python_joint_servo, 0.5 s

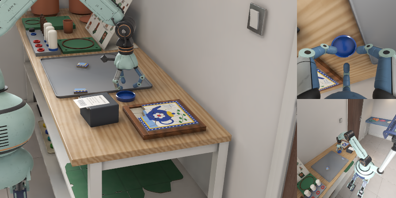R joints 103 40 94 20 48 -59, -137 -541 52, 5 -5 -100, 53 -84 7, 53, tips 0 -34 135, 30 17 135, -30 17 136. Torso joints 144. Base. Camera -1803 6 813, 85 -33 -42, -34 -94 4
arm.servo_j([1.800, 0.697, 1.646, 0.343, 0.839, -1.022])
arm.gripper.move(0.053)
arm.move_thumb(0.000, -0.034, 0.135)
arm.move_index(0.030, 0.017, 0.135)
arm.move_middle(-0.030, 0.017, 0.136)
torso.move(0.144)
base.move(0.000, 0.000, 0.000)

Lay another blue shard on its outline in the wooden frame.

arm.servo_j([1.538, 0.574, 1.779, 0.381, 0.851, -1.138])
arm.move_index(0.030, 0.018, 0.136)
arm.move_middle(-0.030, 0.018, 0.136)
